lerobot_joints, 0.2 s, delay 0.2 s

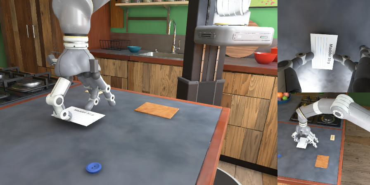R joints 56 66 -27 65 15 63 122, 298 -661 24, 2 -2 -100, -69 72 -3, 56, tips 0 -42 163, 30 114 166, 0 38 162, -30 114 166. Torso joints 910. Camera 846 -668 248, -91 30 -29, 30 95 3
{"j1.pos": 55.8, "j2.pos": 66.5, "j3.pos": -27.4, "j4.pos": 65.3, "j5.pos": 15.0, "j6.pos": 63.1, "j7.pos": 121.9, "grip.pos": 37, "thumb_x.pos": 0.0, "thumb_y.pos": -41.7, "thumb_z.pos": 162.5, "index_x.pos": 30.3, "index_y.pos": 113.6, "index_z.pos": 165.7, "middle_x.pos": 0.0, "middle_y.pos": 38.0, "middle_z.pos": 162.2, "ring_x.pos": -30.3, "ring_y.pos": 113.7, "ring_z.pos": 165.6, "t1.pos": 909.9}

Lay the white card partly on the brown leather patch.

{"j1.pos": 52.0, "j2.pos": 55.3, "j3.pos": -26.1, "j4.pos": 84.4, "j5.pos": 16.6, "j6.pos": 54.0, "j7.pos": 121.9, "grip.pos": 27, "thumb_x.pos": 0.0, "thumb_y.pos": -37.6, "thumb_z.pos": 161.5, "index_x.pos": 30.3, "index_y.pos": 114.2, "index_z.pos": 165.4, "middle_x.pos": 0.0, "middle_y.pos": 33.1, "middle_z.pos": 160.7, "ring_x.pos": -30.3, "ring_y.pos": 114.2, "ring_z.pos": 165.3, "t1.pos": 909.9}
